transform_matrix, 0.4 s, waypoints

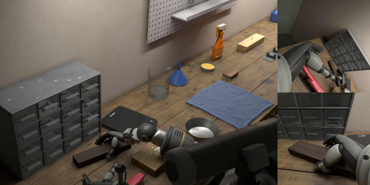R 688 -372 27, 46 50 -73, 82 -56 14, 70, tips 13 -2 105, 18 80 105, 3 80 105, -10 82 102, -24 81 89. L 542 -58 237, 40 -90 -18, -80 -44 41, 81, tips 13 10 103, 18 -89 104, 3 -89 105, -11 -90 102, -24 -88 86. Camera 180 667 1014, 28 -80 -53, -93 -36 5
right matrix: 0.337 0.819 0.464 0.688 0.664 -0.556 0.499 -0.372 0.667 0.140 -0.732 0.027; gripper: 0.070; thumb: 0.013 -0.002 0.105; index: 0.018 0.080 0.105; middle: 0.003 0.080 0.105; ring: -0.010 0.082 0.102; little: -0.024 0.081 0.089
left matrix: 0.444 -0.800 0.403 0.542 0.022 -0.440 -0.898 -0.058 0.896 0.407 -0.177 0.237; gripper: 0.081; thumb: 0.013 0.010 0.103; index: 0.018 -0.089 0.104; middle: 0.003 -0.089 0.105; ring: -0.011 -0.090 0.102; little: -0.024 -0.088 0.086

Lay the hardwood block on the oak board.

right matrix: 0.331 0.823 0.462 0.689 0.667 -0.550 0.502 -0.371 0.667 0.142 -0.731 0.025; gripper: 0.060; thumb: 0.013 0.003 0.105; index: 0.018 0.074 0.105; middle: 0.003 0.075 0.105; ring: -0.010 0.077 0.102; little: -0.024 0.077 0.091
left matrix: 0.444 -0.800 0.403 0.542 0.022 -0.440 -0.898 -0.058 0.896 0.408 -0.177 0.237
